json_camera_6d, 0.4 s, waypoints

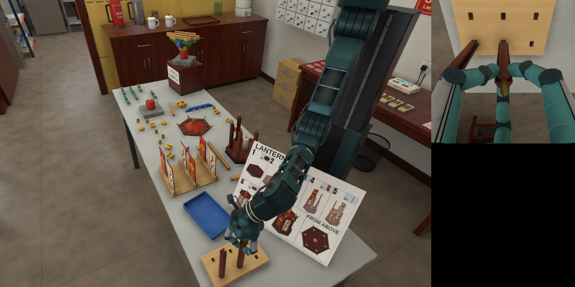R 84 311 795, -2 78 63, 100 4 -1, 13, tips 0 -14 151, 13 8 151, -13 7 152. Base. Camera 896, 2 -78 -62
{"arm": {"position": [0.084, 0.311, 0.795], "rotation": [0.037, -0.625, 0.780, 0.999, 0.041, -0.015], "gripper": 0.013, "thumb": [0.000, -0.014, 0.151], "index": [0.013, 0.008, 0.151], "middle": [-0.013, 0.007, 0.152]}, "base": [0.000, 0.000, 0.000]}

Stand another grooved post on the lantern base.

{"arm": {"position": [0.085, 0.286, 0.776], "rotation": [0.037, -0.625, 0.779, 0.999, 0.041, -0.015], "gripper": 0.013, "thumb": [0.000, 0.008, 0.138], "index": [-0.015, -0.009, 0.130], "middle": [0.016, -0.009, 0.130]}, "base": [0.000, 0.000, 0.000]}
